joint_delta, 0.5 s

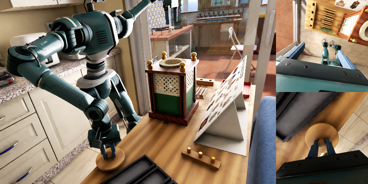R joints 82 69 -119 88 -91 54 -113, 407 -444 36, -2 1 -100, -73 -68 1, 24. L joints 141 55 -118 105 -59 98 -134, 396 272 441, 0 0 -100, 0 -100 0, 110. Torso joints 441. Base. Camera 826 -792 536, -52 74 -43, 85 52 -12

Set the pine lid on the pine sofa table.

R484489500486502485498517
